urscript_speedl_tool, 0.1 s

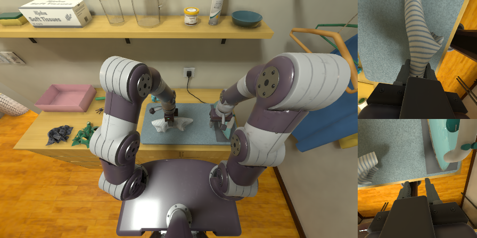R 203 576 330, 0 100 1, 100 0 0, 40. L -49 621 379, 1 100 0, -1 0 -100, 38. Base. Head 0 57. Camera 1640, 0 84 54, 100 0 0

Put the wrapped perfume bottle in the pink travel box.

speedl(in_tool([-0.029, 0.031, -0.025, -0.06, -0.07, 0.08]), a=5) # right
rq_move(146) # right
speedl(in_tool([-0.084, -0.077, -0.067, 0.00, 0.00, 0.00]), a=5) # left
rq_move(179) # left
set_base([0.000, 0.000, 0.00])
set_head([0.00, 0.00])
